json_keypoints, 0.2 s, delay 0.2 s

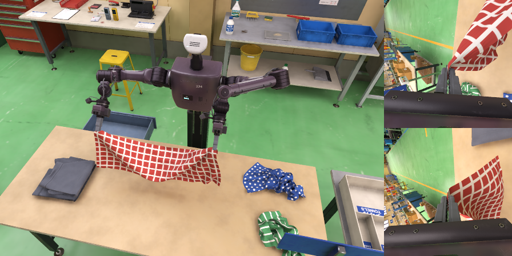R 503 -441 1227, 77 0 -64, -64 0 -77, 3. L 502 179 1226, 77 0 -64, -64 0 -77, 3. Base. Camera 1335 218 2217, -68 -13 -72, -20 98 1
{"right": {"points": [410.6, -441.9, 1303.2, 510.2, -441.4, 1235.3, 495.6, -441.4, 1217.8]}, "left": {"points": [410.0, 178.8, 1302.8, 494.7, 178.8, 1217.1, 509.3, 178.8, 1234.6]}, "base": [0.0, 0.0, 0.000]}

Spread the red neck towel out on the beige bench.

{"right": {"points": [410.5, -442.2, 1303.1, 511.1, -441.9, 1236.3, 494.6, -441.8, 1216.5]}, "left": {"points": [409.8, 178.2, 1302.9, 494.1, 178.3, 1216.6, 509.8, 178.2, 1235.4]}, "base": [-30.2, -72.2, -0.003]}
